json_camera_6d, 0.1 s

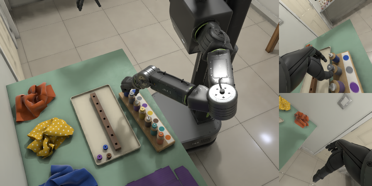R -248 -429 1361, 0 61 79, -96 23 -17, 81, tips 13 -10 103, 18 89 104, 3 90 105, -11 90 102, -24 88 86. L -38 -7 1214, 0 61 79, 83 44 -34, 21, tips 13 -15 104, 13 -62 105, 5 -36 56, -8 -35 49, -18 -34 45. Base. Camera 1065, 0 -61 -79
{"right": {"position": [-0.248, -0.429, 1.361], "rotation": [0.288, 0.759, -0.584, -0.958, 0.229, -0.175], "gripper": 0.081, "thumb": [0.013, -0.010, 0.103], "index": [0.018, 0.089, 0.104], "middle": [0.003, 0.090, 0.105], "ring": [-0.011, 0.090, 0.102], "little": [-0.024, 0.088, 0.086]}, "left": {"position": [-0.038, -0.007, 1.214], "rotation": [0.559, -0.659, 0.503, 0.829, 0.444, -0.340], "gripper": 0.021, "thumb": [0.013, -0.015, 0.104], "index": [0.013, -0.062, 0.105], "middle": [0.005, -0.036, 0.056], "ring": [-0.008, -0.035, 0.049], "little": [-0.018, -0.034, 0.045]}, "base": [0.000, 0.000, 0.000]}

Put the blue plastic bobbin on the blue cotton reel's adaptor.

{"right": {"position": [-0.248, -0.429, 1.361], "rotation": [0.288, 0.759, -0.583, -0.958, 0.228, -0.176], "gripper": 0.081, "thumb": [0.013, -0.010, 0.103], "index": [0.018, 0.089, 0.104], "middle": [0.003, 0.090, 0.105], "ring": [-0.011, 0.090, 0.102], "little": [-0.024, 0.088, 0.086]}, "left": {"position": [-0.054, 0.014, 1.189], "rotation": [0.506, -0.686, 0.523, 0.862, 0.401, -0.309], "gripper": 0.022, "thumb": [0.013, -0.016, 0.104], "index": [0.013, -0.064, 0.105], "middle": [0.005, -0.037, 0.061], "ring": [-0.008, -0.036, 0.053], "little": [-0.018, -0.033, 0.048]}, "base": [0.000, 0.000, 0.000]}
